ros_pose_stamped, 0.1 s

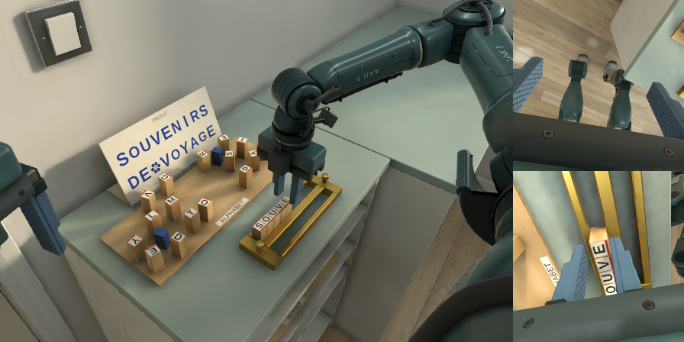R 357 -331 64, -1 0 -100, -96 28 1, 25. L 471 94 284, 0 0 -100, 0 -100 0, 110. Base. Camera 226 162 558, 27 -70 -66, -92 -39 3
right_pose: {position: {x: 0.3566, y: -0.3307, z: 0.0641}, orientation: {x: 0.602, y: -0.799, z: -0.004, w: 0.004}}
right_gripper: {position: 0.0251}
left_pose: {position: {x: 0.4711, y: 0.0941, z: 0.2839}, orientation: {x: 1.000, y: 0.000, z: 0.000, w: 0.000}}
left_gripper: {position: 0.1100}
base: {forward: 0.0000, left: 0.0000, turn_left: 0.000}

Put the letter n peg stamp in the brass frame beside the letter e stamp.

right_pose: {position: {x: 0.3627, y: -0.3373, z: 0.0751}, orientation: {x: 0.515, y: -0.857, z: -0.005, w: 0.003}}
left_pose: {position: {x: 0.4712, y: 0.0941, z: 0.2835}, orientation: {x: 1.000, y: 0.000, z: 0.000, w: 0.000}}
